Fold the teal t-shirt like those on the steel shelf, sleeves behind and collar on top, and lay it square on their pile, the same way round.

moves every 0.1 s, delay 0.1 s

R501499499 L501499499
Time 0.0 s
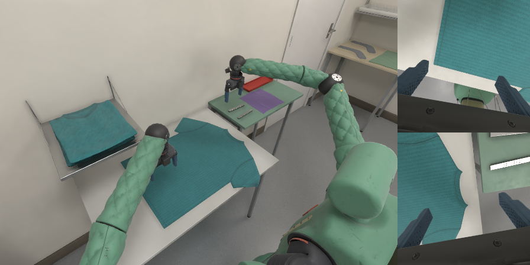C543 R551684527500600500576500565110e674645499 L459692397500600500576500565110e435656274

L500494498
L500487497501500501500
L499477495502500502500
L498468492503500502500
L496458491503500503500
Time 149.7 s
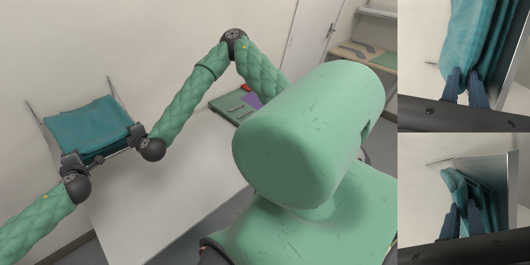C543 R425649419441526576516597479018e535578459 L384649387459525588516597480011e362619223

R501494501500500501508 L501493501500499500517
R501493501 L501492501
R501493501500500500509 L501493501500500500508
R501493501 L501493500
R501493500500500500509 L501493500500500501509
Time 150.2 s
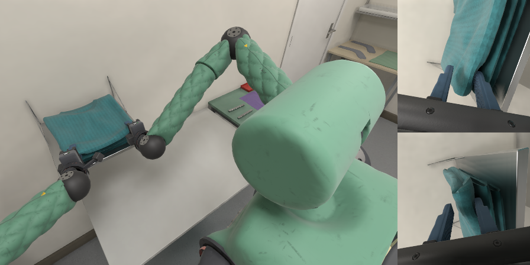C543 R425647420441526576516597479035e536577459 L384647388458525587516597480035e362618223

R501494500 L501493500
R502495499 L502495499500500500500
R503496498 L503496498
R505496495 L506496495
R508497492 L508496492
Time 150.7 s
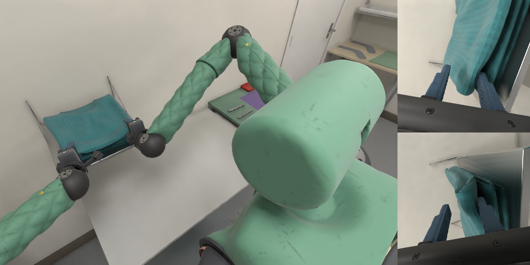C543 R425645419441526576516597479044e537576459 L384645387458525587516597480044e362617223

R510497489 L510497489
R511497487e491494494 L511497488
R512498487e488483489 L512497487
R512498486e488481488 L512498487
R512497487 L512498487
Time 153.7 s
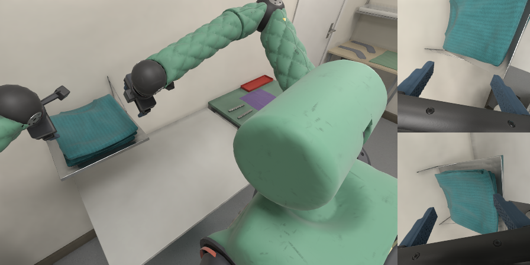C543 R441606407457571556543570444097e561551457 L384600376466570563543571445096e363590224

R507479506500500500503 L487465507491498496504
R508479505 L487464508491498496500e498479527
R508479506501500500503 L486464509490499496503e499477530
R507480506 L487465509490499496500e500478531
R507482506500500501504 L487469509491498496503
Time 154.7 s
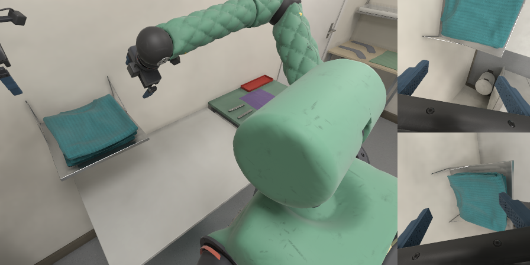C543 R446589413457571556544571444110e572546456 L370570384476591533556541428110e363569250

R503497500
hold
L502498499500500500500
hold
hold
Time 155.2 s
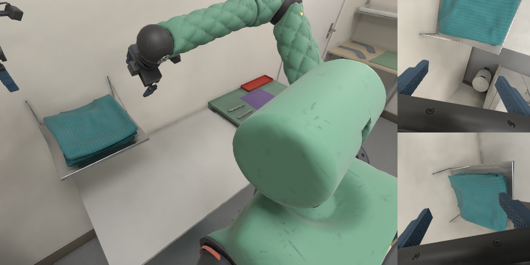C543 R447589413457571556543571444110e573545456 L370569384477593530557538427110e364567253

hold
hold
hold
hold
hold
hold
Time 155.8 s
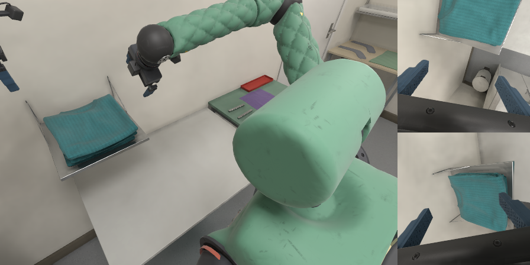C543 R447589413457571556543571444110e573546456 L370569384477593530557538427110e364567253

hold
hold
hold
hold
hold
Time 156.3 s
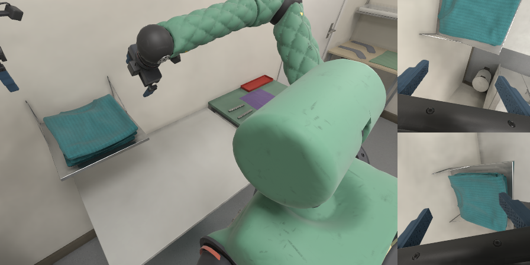C543 R447589413457571556543571444110e573546456 L370569384477593530557538427110e364567253

done
